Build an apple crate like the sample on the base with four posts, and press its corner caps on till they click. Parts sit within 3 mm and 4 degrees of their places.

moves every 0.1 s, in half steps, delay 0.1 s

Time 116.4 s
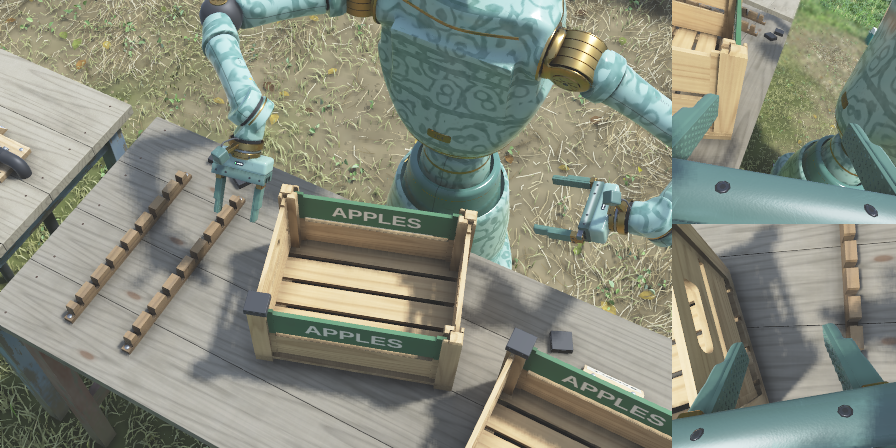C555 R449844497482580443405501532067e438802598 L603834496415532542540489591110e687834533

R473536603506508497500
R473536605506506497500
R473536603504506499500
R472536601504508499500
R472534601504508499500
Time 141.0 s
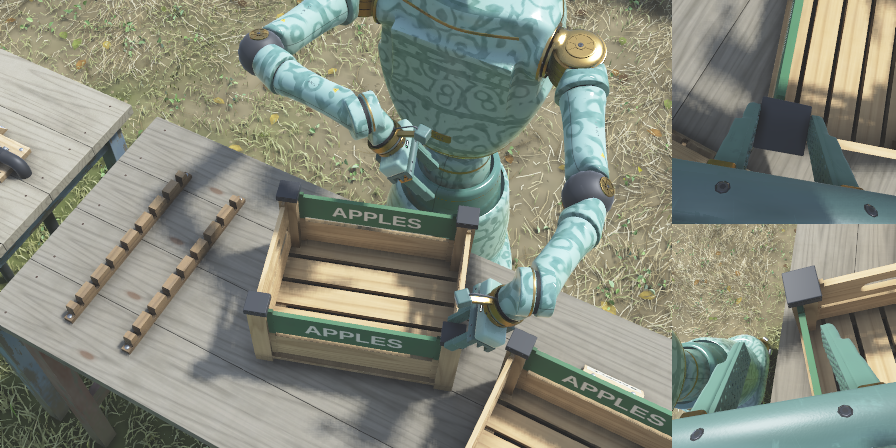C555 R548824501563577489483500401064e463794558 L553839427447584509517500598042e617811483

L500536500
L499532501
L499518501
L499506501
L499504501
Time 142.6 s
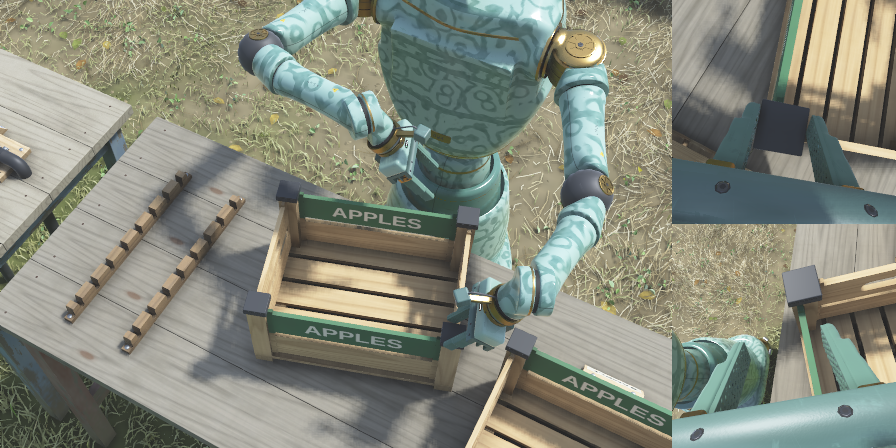C555 R548824501563577489483500402064e463794558 L553838427448585510518500598043e616809483

L501498501500500500521
hold
hold
hold
L501494501
L504472502
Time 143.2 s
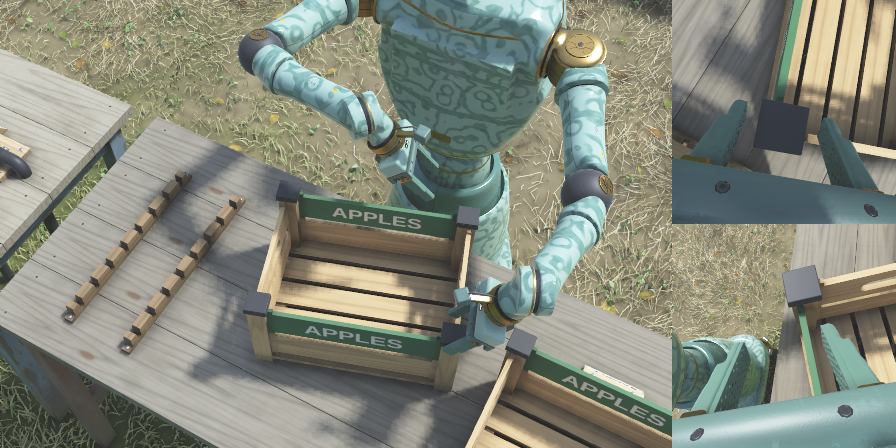C555 R548824501563577489483500402064e463794558 L553837427448585510518499598064e616809483

L508444500
L523420498
L541410494
L555408491
L560412490
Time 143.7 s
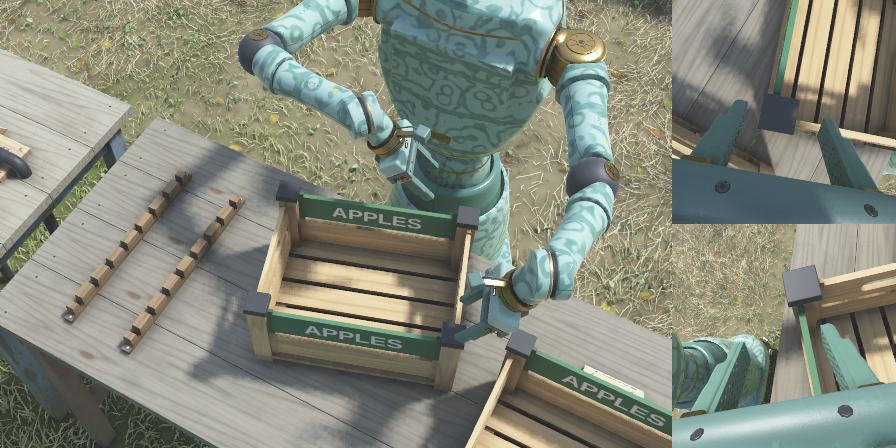C555 R548824501563577489483500402064e463794558 L558822426448585510518500598064e617798482

L553428491
L540446495499498499500
L520472498
L506492500
hold
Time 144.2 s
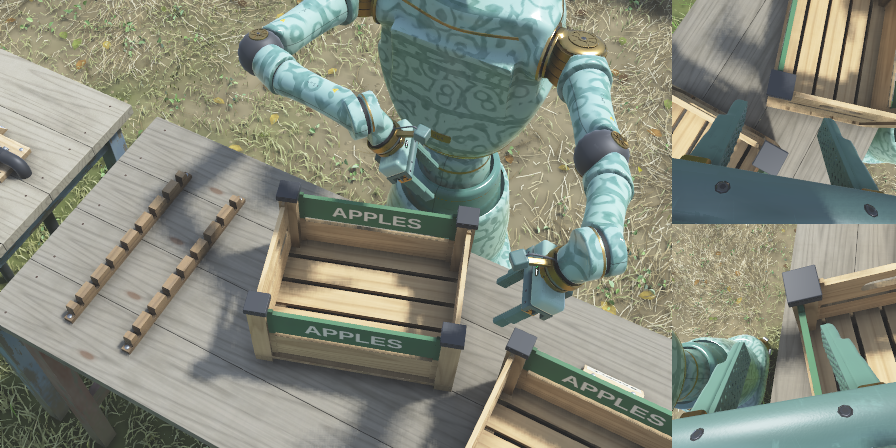C555 R548824501563577489483500402064e463794558 L570805424448585509517500599064e616783484

hold
R488488520 L501498501
R474476539
R459464556
R453458567
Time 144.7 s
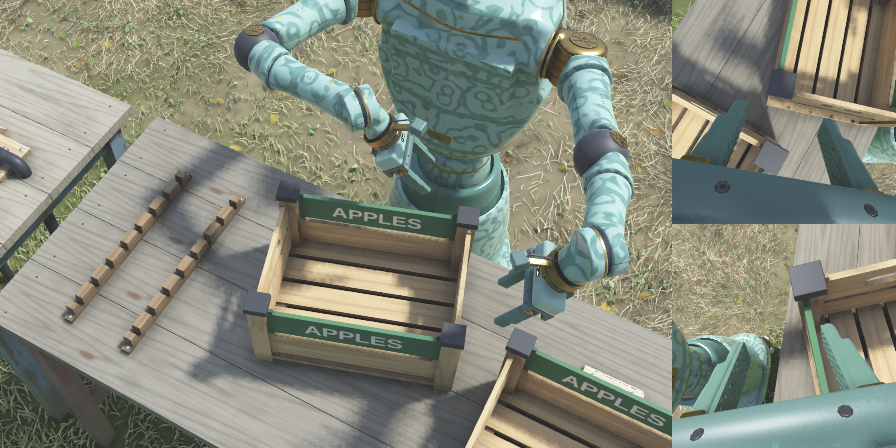C555 R545821505563577489483500402064e460793561 L570805424448585509517500599064e616783484

R452456574
R452456571
R460464560
R471472545e476484545
R485486522
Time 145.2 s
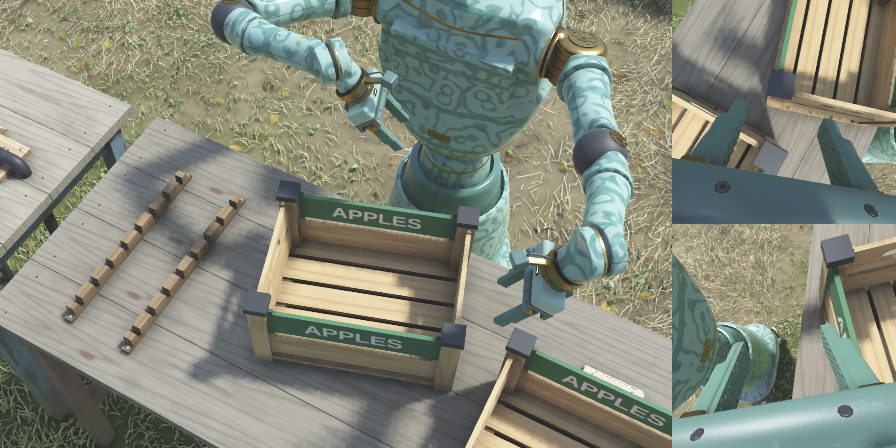C555 R532811523563577488482499402064e448789578 L570805424448585509517500599064e616783485

R497496508
hold
hold
hold
hold
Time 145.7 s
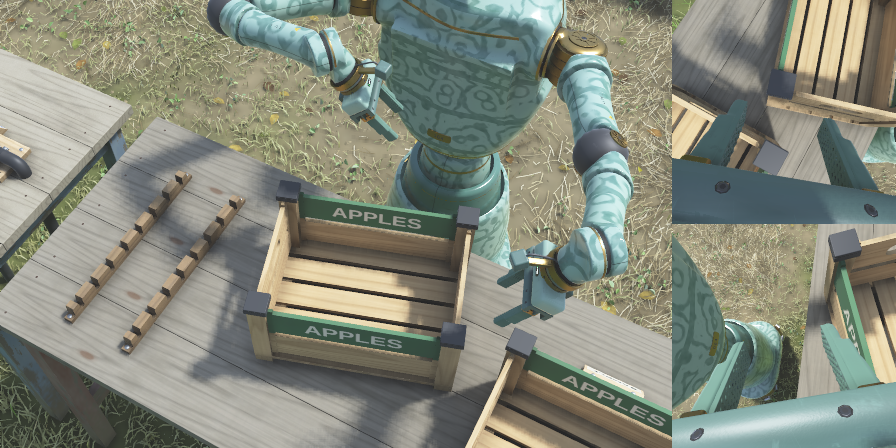C555 R531809526563577489483500401064e446787581 L570805424448585509517500599064e616783485

hold
hold
hold
hold
hold
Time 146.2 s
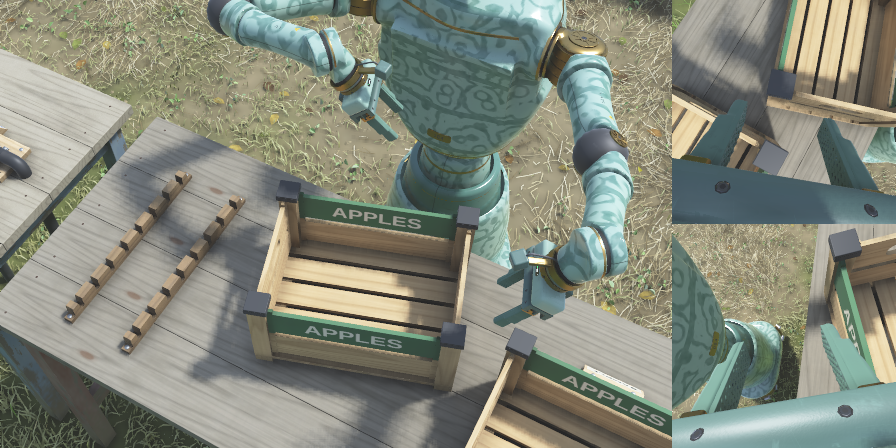C555 R531809526563577489483500401064e446787581 L570805424448585509517500599064e616783485

hold
hold
hold
hold
hold
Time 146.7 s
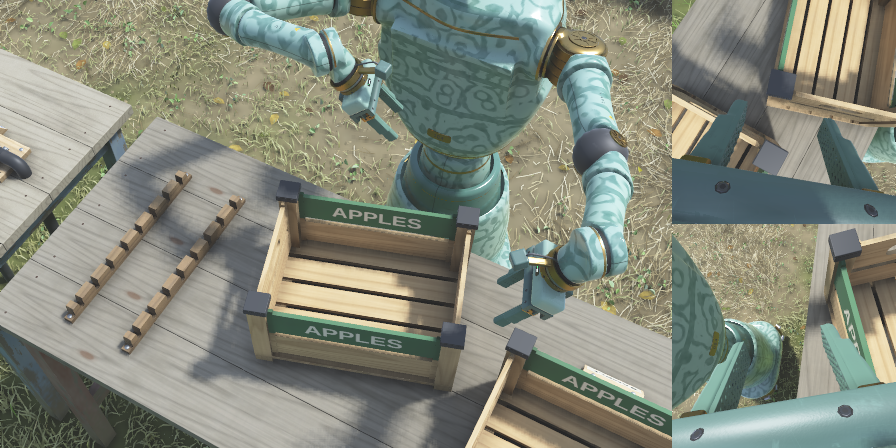C555 R531809526563577489483500401064e446787581 L570805424448585509517500599064e616783485

done
